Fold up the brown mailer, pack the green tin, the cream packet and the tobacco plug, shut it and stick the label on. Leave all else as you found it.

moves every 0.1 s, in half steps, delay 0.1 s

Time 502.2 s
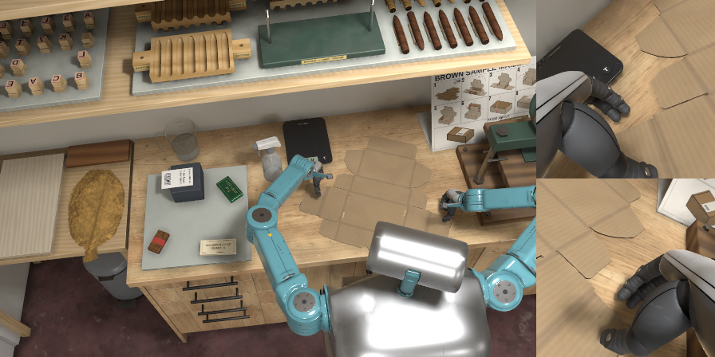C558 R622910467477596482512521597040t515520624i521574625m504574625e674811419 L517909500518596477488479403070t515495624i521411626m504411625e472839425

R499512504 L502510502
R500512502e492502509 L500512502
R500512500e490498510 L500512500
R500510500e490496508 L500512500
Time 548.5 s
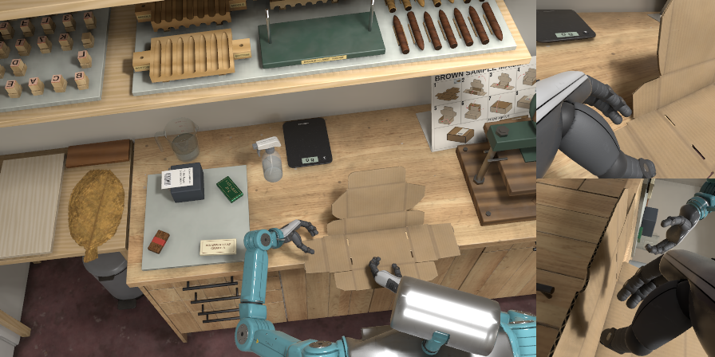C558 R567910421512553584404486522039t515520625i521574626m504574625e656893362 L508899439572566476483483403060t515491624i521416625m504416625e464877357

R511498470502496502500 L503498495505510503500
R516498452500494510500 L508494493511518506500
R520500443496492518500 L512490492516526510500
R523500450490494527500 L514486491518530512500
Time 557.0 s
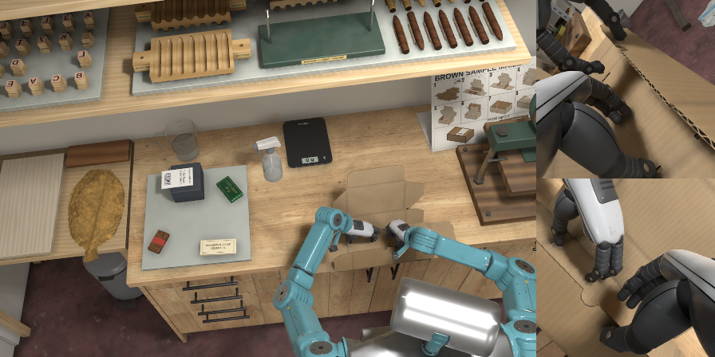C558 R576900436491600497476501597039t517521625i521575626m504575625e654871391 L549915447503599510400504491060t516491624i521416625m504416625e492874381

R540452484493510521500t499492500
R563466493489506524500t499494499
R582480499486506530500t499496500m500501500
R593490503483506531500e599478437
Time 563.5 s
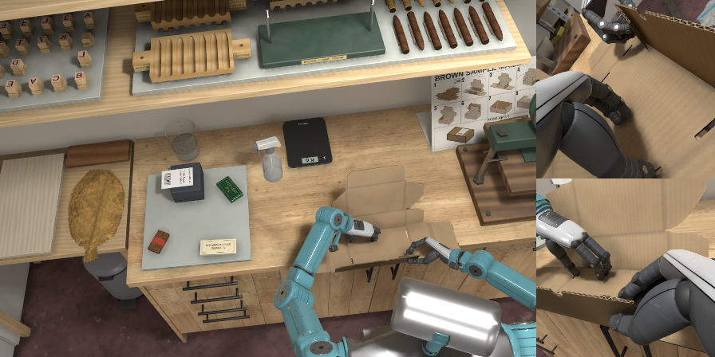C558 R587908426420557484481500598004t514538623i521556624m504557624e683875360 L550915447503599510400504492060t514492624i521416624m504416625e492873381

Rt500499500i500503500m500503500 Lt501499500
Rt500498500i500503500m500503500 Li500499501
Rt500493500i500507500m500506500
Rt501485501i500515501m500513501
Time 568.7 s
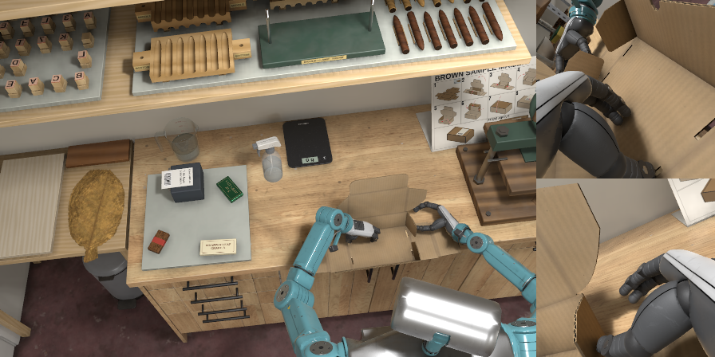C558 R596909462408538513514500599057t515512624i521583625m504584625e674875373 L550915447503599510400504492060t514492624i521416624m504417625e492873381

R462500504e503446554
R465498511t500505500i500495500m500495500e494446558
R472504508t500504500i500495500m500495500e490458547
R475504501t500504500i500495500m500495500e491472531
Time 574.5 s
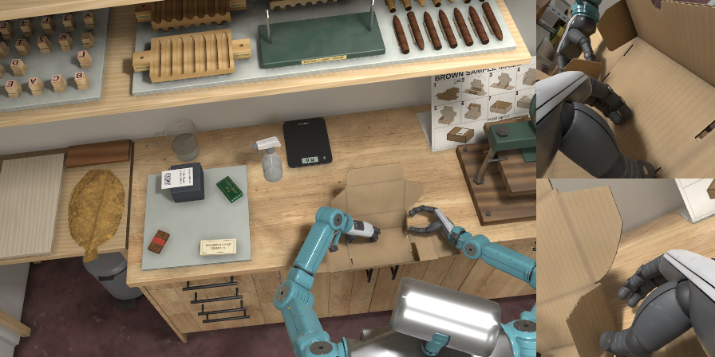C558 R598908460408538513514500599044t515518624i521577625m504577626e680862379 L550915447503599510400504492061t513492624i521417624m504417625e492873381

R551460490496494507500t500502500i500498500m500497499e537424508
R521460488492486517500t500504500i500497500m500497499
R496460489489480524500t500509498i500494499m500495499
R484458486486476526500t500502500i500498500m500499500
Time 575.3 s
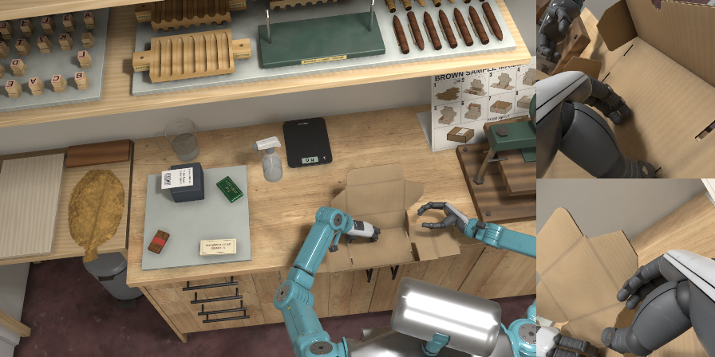C558 R597891453401511487489513599037t515521624i521573625m504573625e680842388 L550915447503599510400504492061t513492624i521417624m504417625e492873381

R439496491
R456500497
R476502499
R491502502
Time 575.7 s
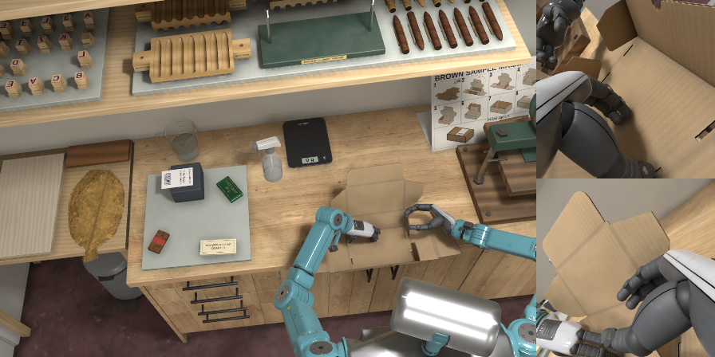C558 R587890451402510486488514598037t515521624i521573625m504573625e678845390 L550915447503599510400504492061t513492624i521417624m504417625e492873381

hold
hold
R495512505500502500500 L497524497503498505500
R492524507498504500500 L497524497507498506500
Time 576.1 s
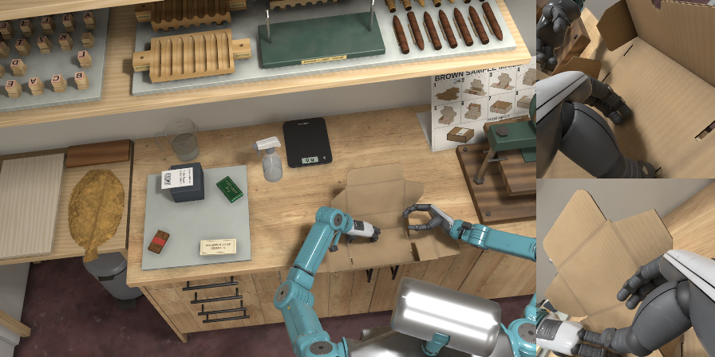C558 R587891451401510487488513598037t515521624i521573625m504573625e677846390 L550915447503599511400504492061t513492624i521417624m504417625e492874381

R494528507 L497526495513500507500
R499526504500502500500 L497526495519500506500
R500520498 L495528493523498507500
R501512494502500500500 L495528495523498509500
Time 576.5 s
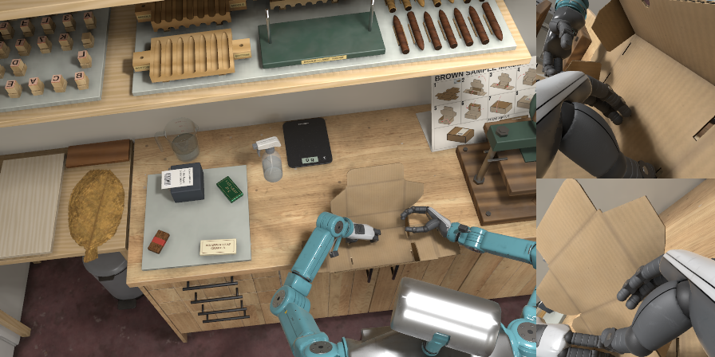C558 R586895452401510488490513599037t515521624i521573625m505573625e676849390 L550915446503597525400505492061t514492624i521417624m504416625e488877376

R502508492 L497528497518498510500i500499501
R502508492 L496528499512498509500
R502508490 Lt501498500i500500501m500501500
R502508490m498500500
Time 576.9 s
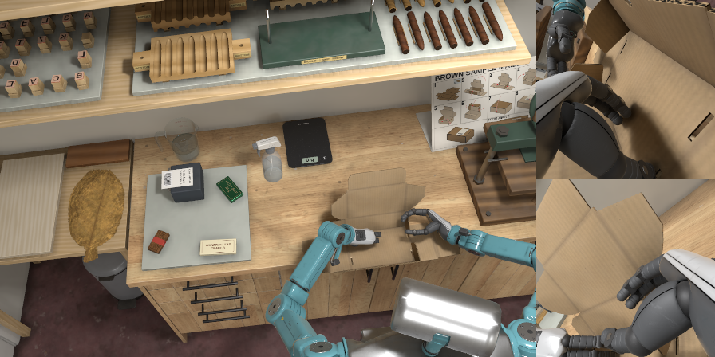C558 R586895449401510488489512599037t515521624i521573625m505573625e677850389 L550915446502594535400505493060t514492624i520418624m504417625e486880372

R504510491
R504510493m498500501
R502510492496500499500
R502510492494500499500m498501501
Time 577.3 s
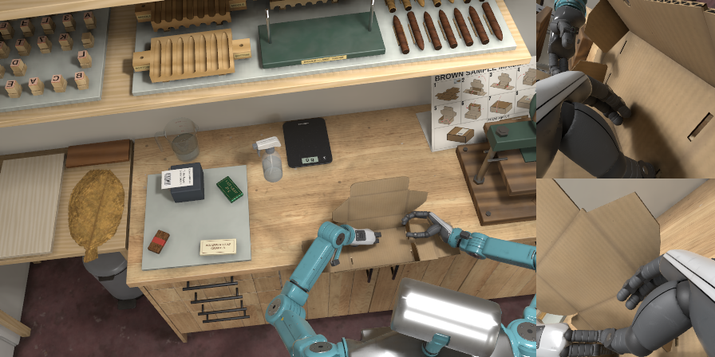C558 R586895447401510488489512599037t515520624i521573625m504572626e678850387 L550915446502594535400505493060t514492624i520418624m504417625e486880372

R504512493
R504512493492500498500
R502512492m498502500
R502514492492500500500
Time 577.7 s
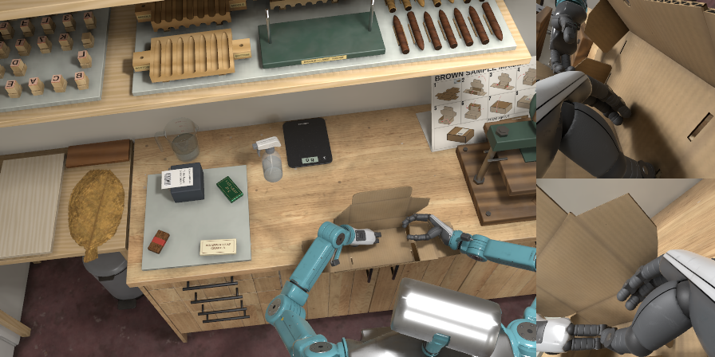C558 R587896444401510488489514598037t515520624i521573625m504572626e680850386 L550915446502594535400505493060t514492624i520418624m504417625e486880372

R502514492492500500500
R503514495490500498500m498503500
Rm498503500
R502516498
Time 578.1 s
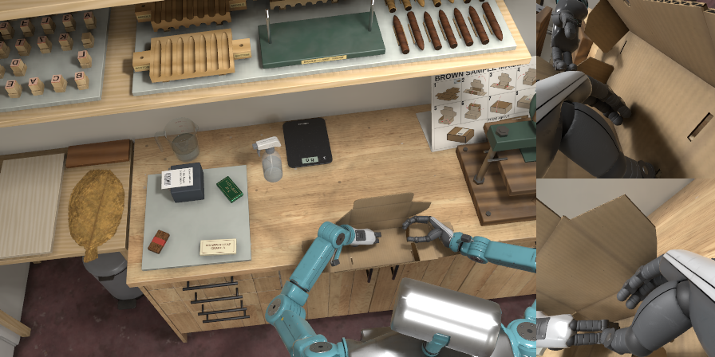C558 R587896443401510488489516598038t515520624i521573625m504574626e680850386 L550915446502594535400505493060t514492624i520418624m504417625e486880372

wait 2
Rm498500499
Rm498499499 L494520501i501499501
Rm498499500 L494506499t502500500i501496501m500497500
L497488493495496505500t501500500i501506501m500506500
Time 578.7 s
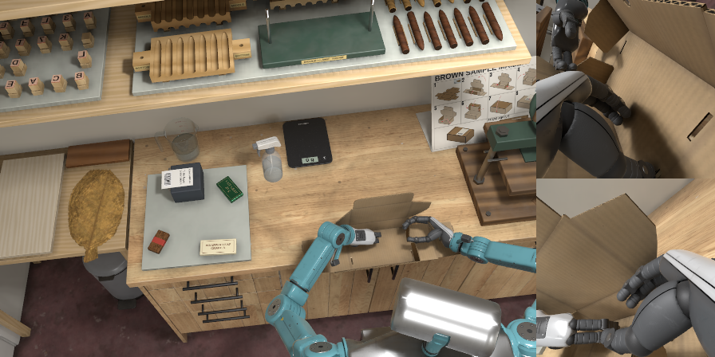C558 R587896443401510487489516598038t515520624i521573625m505574625e680850386 L550915445501594535400504493059t514491624i520417624m504417625e485880372

L501466488492490498500i501513501m500512500
Rm497501500 L502450488488482491500m500512500
L502456490483476486500t500492500i500502500m500501500
R502514498m497501500 L501464494481474482500t501479498i500507498m500502499
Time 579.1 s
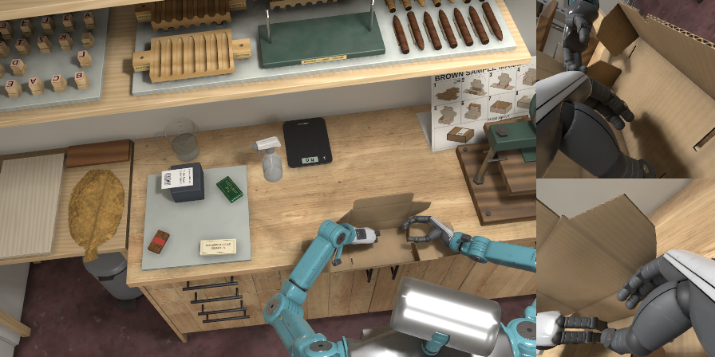C558 R587896443401510488489516598038t515520624i521573625m505573625e681850386 L550907443502596528402507483049t515491624i521428626m504428625e484879373

L501466494479472481500t500495500i500503500m500503500
Rm497502501 L500466492479472481500t500497500
L500468492479472481500t500498501
Rm496502501 L500470490479472481500t500496500m500501500
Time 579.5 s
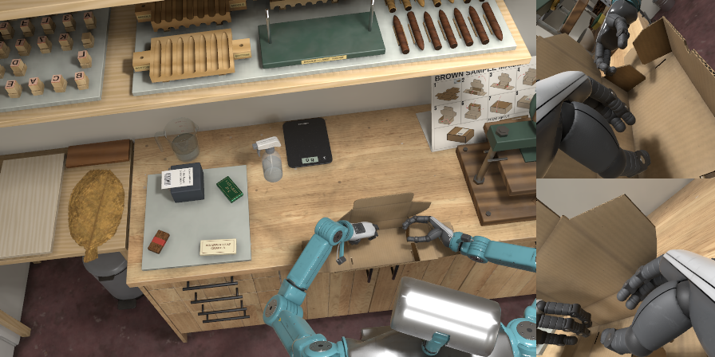C558 R587896444401510487489516598038t515520624i521573625m504573625e680850386 L550899440512598514410517460035t515480624i521430626m504430625e484880371

L500472490480472479500t500496500
L499476487480472479500t500493498i500506498m500503499
Rm497501500 L499484484479472481500t500499500i500501500m500501500
L501490478479472481500t500497500i500503500m500501500
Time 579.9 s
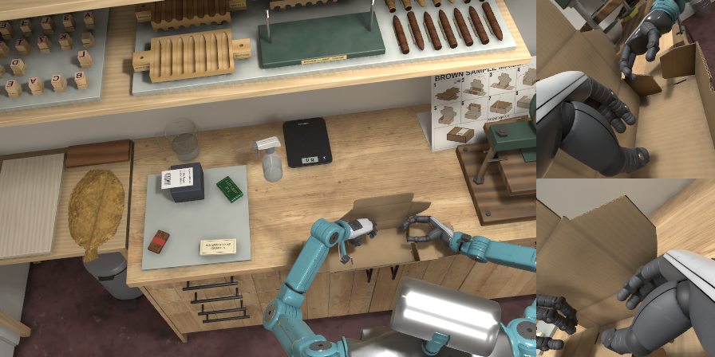C558 R587896444401510488489516598038t515520624i521573625m504573626e681850386 L551894437524597503423521439026t515474623i521434625m504432625e483882368

L500496473479472481500t500502501i500497501m500499501
L500498473479472481500
L500498473480474479500m500499500
L500498471480474479500
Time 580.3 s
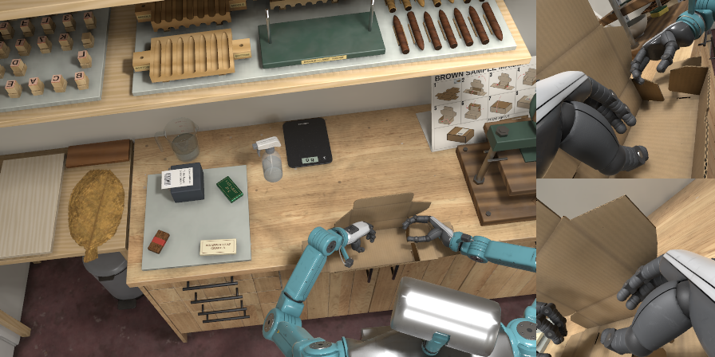C558 R587896444401510488489516598038t515520624i521573625m504573626e681850386 L551892430538592495441521422029t515475624i521431626m504431626e483887362

L500498471479472481500
L500500471479472481500
Rm498502499 L500500471479472481500
L500502469479472481500
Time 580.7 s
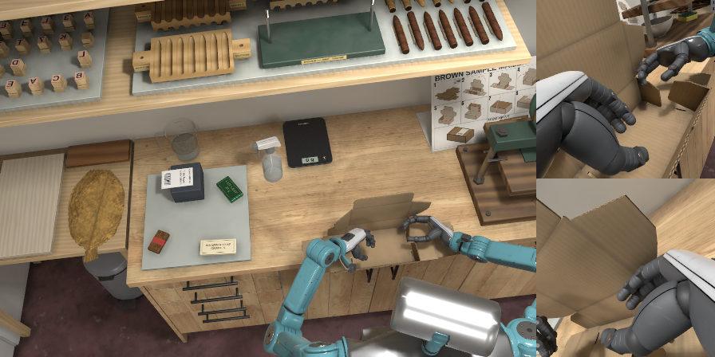C558 R587896444401510488489516598038t515520624i521573625m504573626e680850386 L551892424551586492458516411030t515476624i521431626m504431625e483891353

L502506470479472481500
L506514473479474481500
Rm497502501 L507520475482474480500
L506530481483476482500
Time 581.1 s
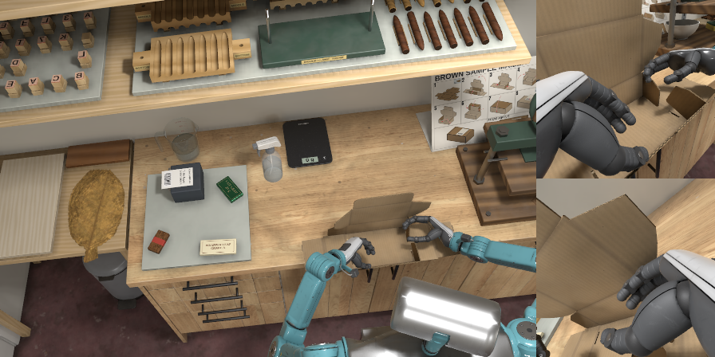C558 R587896444401510487489516598038t515520624i521573625m504573625e680850386 L553894417566575492481505402030t515476624i521431626m504431625e487896343

L505546487488482489500
L504548501493490494500
L499536522
R507518495500500500500 L496520536
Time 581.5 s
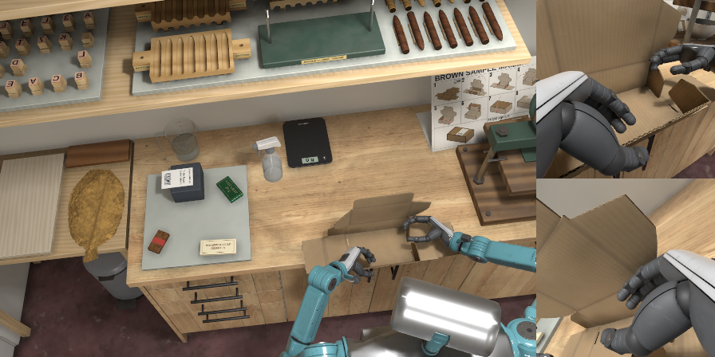C558 R587896443401510487489516598038t515520624i521573625m504573625e680850386 L553901417570571493490500400030t515476624i521431626m504431625e489899336

R514522491514500501500e499514494 L496508540
R517524489526500503500 L497502534
R512526490530500502500 L499500526
R506524493526502501500 L499502516
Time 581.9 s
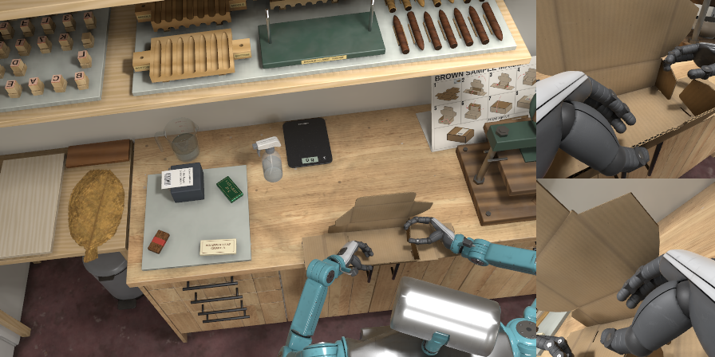C558 R588897442401510488488500599039t515520624i521573625m504576626e680854384 L553903424570571493490500401031t515476624i521431626m504431625e490898342

R503522495518502502500
R503520495508500502500t498499500m498498500
R505518497t495498500
Rt493497500m499497499
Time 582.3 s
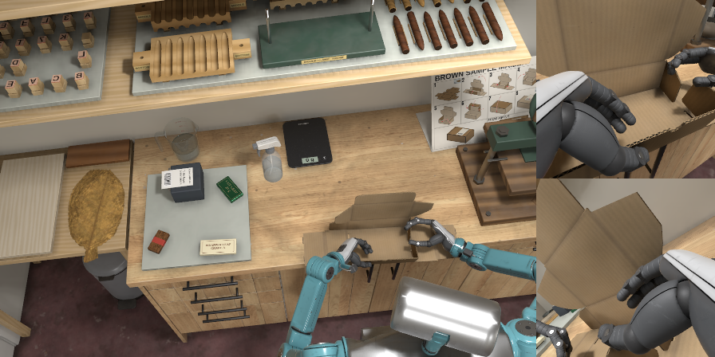C558 R588899442401509490489486598036t520523624i521573625m503576626e678857384 L552903425570571493490500401030t515476624i521431626m504431625e490897342

R503516497497502497500t492496500m499497499
Rt491495500m499497499
Rt490495500m499497500
Rt489494500m500497500
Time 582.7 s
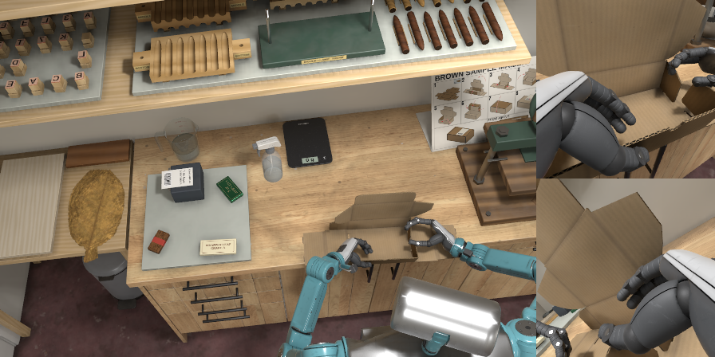C558 R588899442401510490489487598036t520523624i521573625m503574625e679857384 L552903425570571493490500400030t515476624i521431626m504431625e490897342

R505518495500500498500
R503520495504500499500t489493500 L500500500
R499522494t488493500 L490502498
R495522495t487492500 L477506493
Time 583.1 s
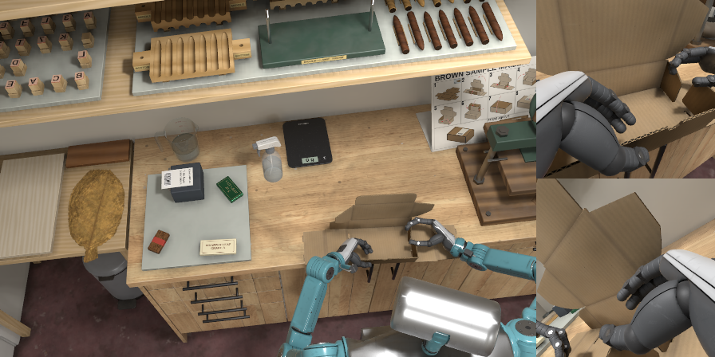C558 R589899442401510491489484598035t519523624i521573625m504572625e678858384 L552903425570571493490500401030t515476624i521431626m504431625e489897342

R493522494 L458512487
R493522492t486491499 L440518483
Rt485491499m499500500 L435520486
Rt485490499m499501500 L439518491
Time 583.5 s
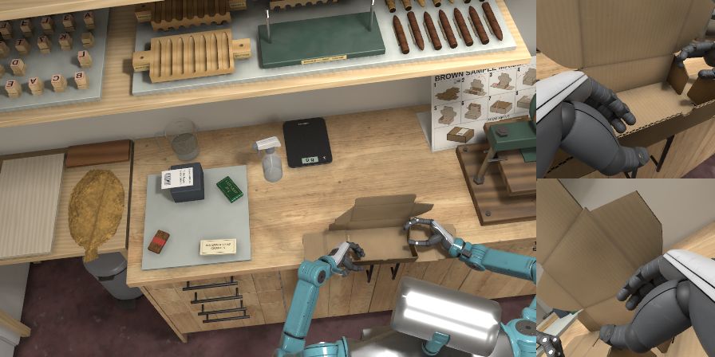C558 R587899442401510491490484598035t518523625i521573625m504572625e678858384 L541906422570571493490500400030t515476624i521431626m504431625e482896336

Rt485490498 L440520491
Rt485489498 L446520497
Rt484489498m499501500 L466516513
Rt484488498 L489510530
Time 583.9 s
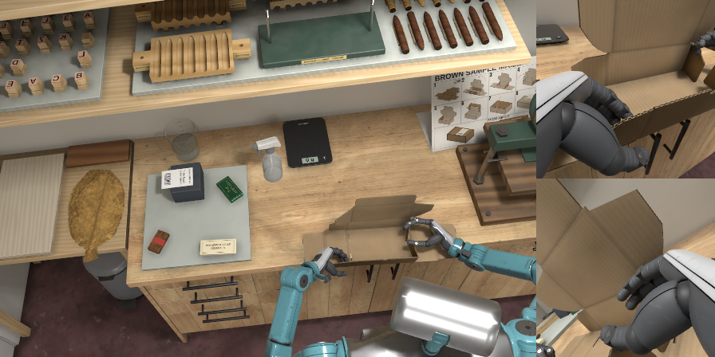C558 R587898442401510491490484598036t517522624i521573625m504572625e678858384 L530910421570571493490500400030t515476624i521431626m504431625e476894333

R501524494 L503504544e514504540
Rm499502500 L504502548e517502545
Rt484489498 L510500547
Rt483489499 L521500543
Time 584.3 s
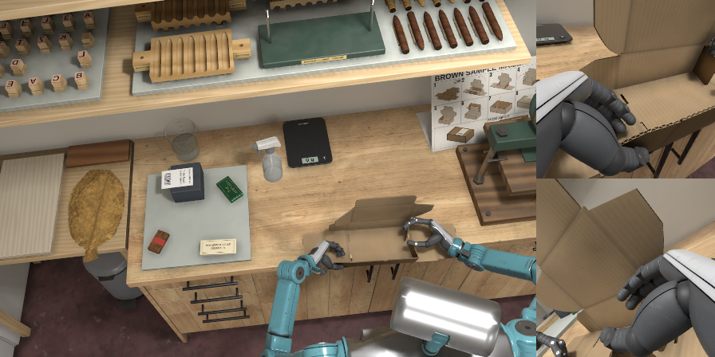C558 R587898442401510491489484598037t516521624i521573625m504573625e678858384 L530910429570571493490500401031t515477624i521431626m504431625e479894341

L533502538t500498500
Rm498501500 L538500531t501497500
Rt484488499 L543500521t502496500
Rm498500500 L545500512t503494500
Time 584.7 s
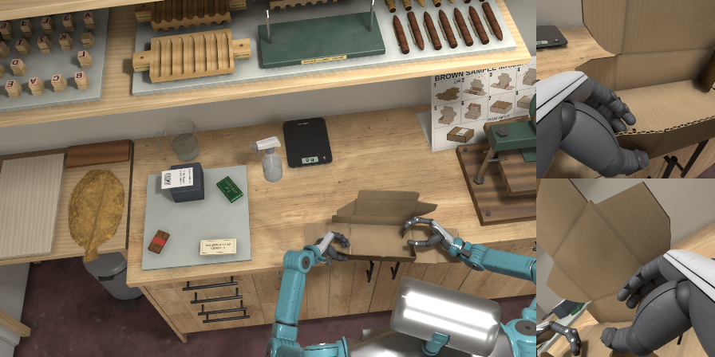C558 R587898442401510492490484598037t515522624i521573625m504575625e678858384 L537911436570571493490500401034t513479625i521431626m504431625e484894348

Rm499499500 L544500503
Rt485487498 L540500496t503494499
Rm499498501 L537498491t503494499
L529500488t503494499
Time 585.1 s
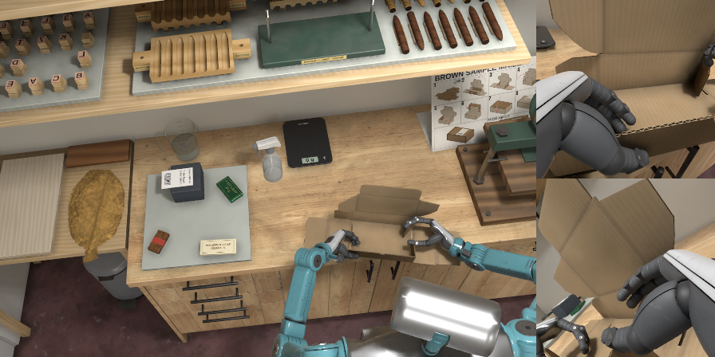C558 R588898443401510492490484598038t515522625i521573625m504575625e678858384 L546911436570571493490500401031t514477625i521431626m504431625e489895348

Rm499497500 L519500490t503495499
Rt485486498 L512500492t502496499
hold
hold
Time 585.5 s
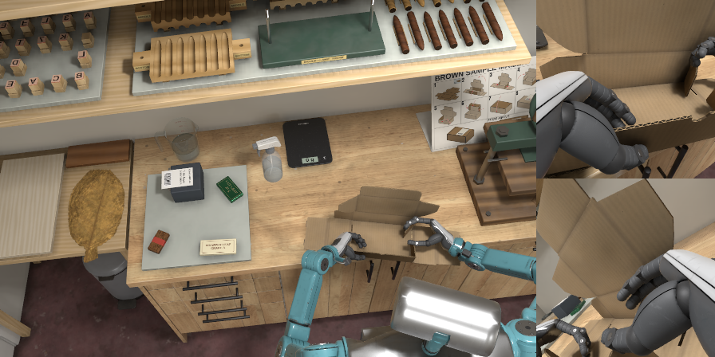C558 R588898443401510492490484598038t515521625i521573625m504573626e678858384 L549910434570571493490500401027t516473624i521431626m504431625e490896347

Rt486487498 Lt501499500
Lt501500500
Rt486487498
Rm499499499 Lt500501500
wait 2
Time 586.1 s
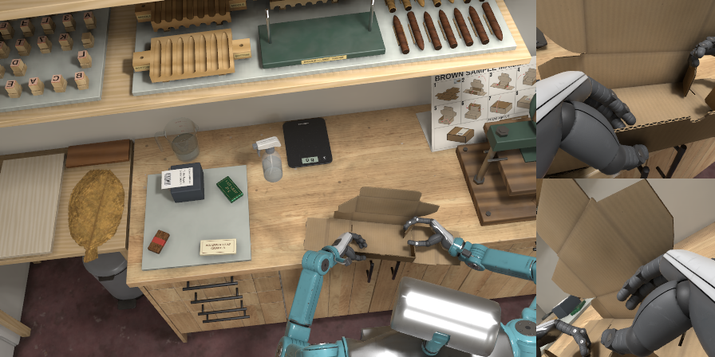C558 R587898442401510491490484598038t515520624i521573625m504572625e678858384 L549910434570571493490500401029t516475624i521431626m504431625e490896347

Rm499500500
Rt487487498m499501500 Lt500500501
Lt499500501
hold
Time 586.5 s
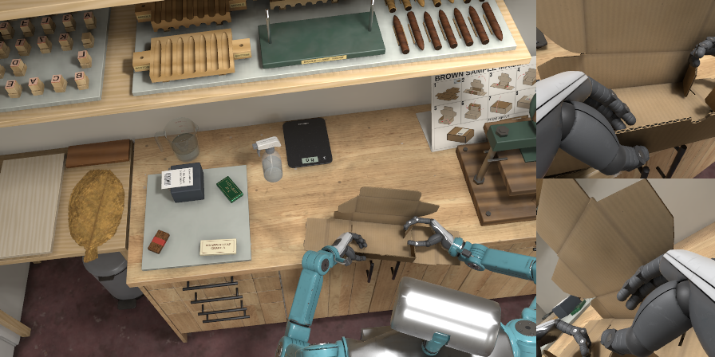C558 R587898442401510491490484598039t515520624i521573625m504573625e678858384 L549910434570571493490500400030t516476625i521431626m504431625e490896347

Lt499500500
Rt486488498
Rt486489499m499501501 L500500500
Rt492494500 L501494496500502500500
Rt498503500i500498500m500499500 L500488492
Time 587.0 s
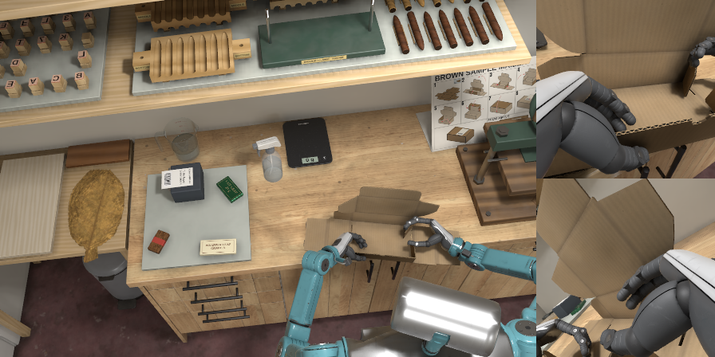C558 R587898442401510491490484598039t516520624i521573625m504574626e678858384 L549910433570571493490500401030t515476625i521431626m504431625e490896347

Rt499508499i500495500m500497499 L499480487500504500500
Rt497504499i500496500 L499480487498504500500
Rt495498500i500499500m499498500 L500482490498504500500
Rt495494501i500502500m499499500 L501490494
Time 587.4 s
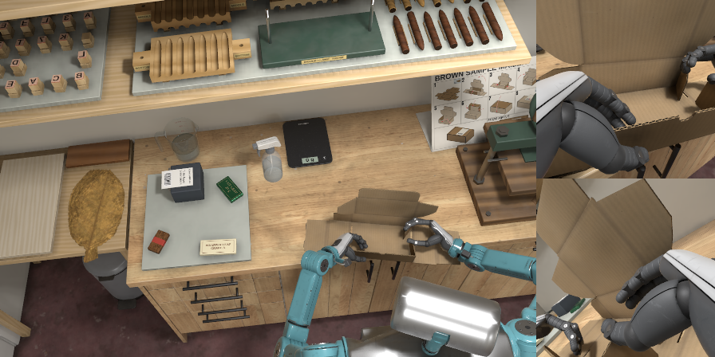C558 R587900442401510491489484598026t520530623i521569625m505573625e678859384 L549906431570571491487500401030t515476625i521431626m504431625e488896347

Rt495493501
Rt495493501i500502500m499499500
Rt495493501 Lt500495500i500504500m500503500
Rt495493501 Lt500493500i500506500m500505500
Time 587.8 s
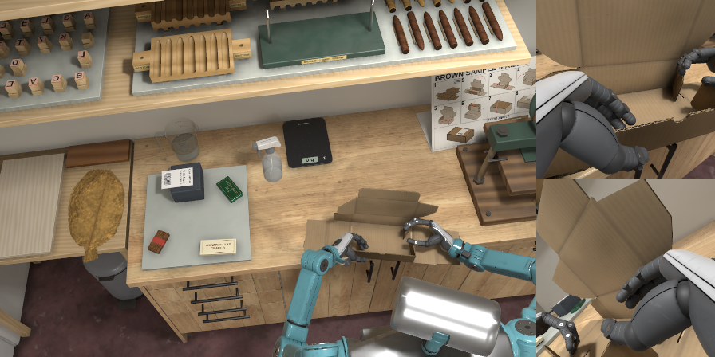C558 R587900442401510491489484598029t521529623i521572625m505574625e678859384 L549905431570571490487500401028t515475625i521432626m504431625e488896347

Li500506500m500505500
Rt494493501i500501500m499499500 Lt500494500i500506500m500505500
Lt500494500i500506500m500505500
Rt494493501 Lt500494500i500506500m500505500
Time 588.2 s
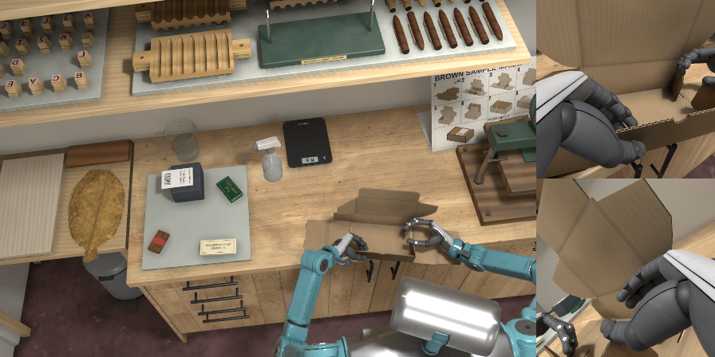C558 R587900442401510491489484598030t521528624i521573625m505574625e678859384 L549905431570571490487500401013t515467625i521440626m504438625e488896347

Lt500494500i500507500m500505500
Lt500494500i500507500m500505500
Lt500499499i500506499m500505500
Lm500505500
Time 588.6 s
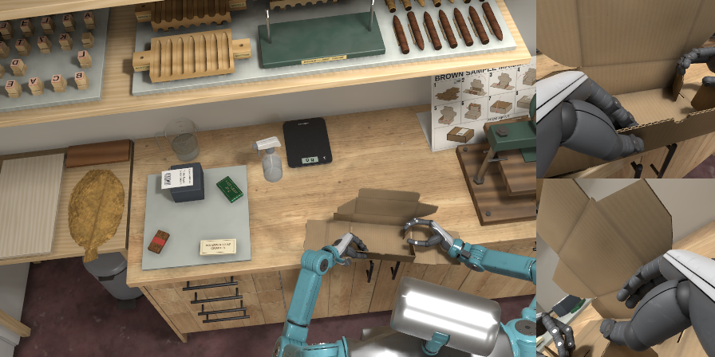C558 R587900442401510491489484598030t521528624i521573625m505574626e678859384 L549905430570571490487500401002t515463625i521447626m504444625e488896347

Lm500505500
Lt501490498i500505499m500501499
Lt502479493i499511496m500503497
Lt503470488i498517492m500506496
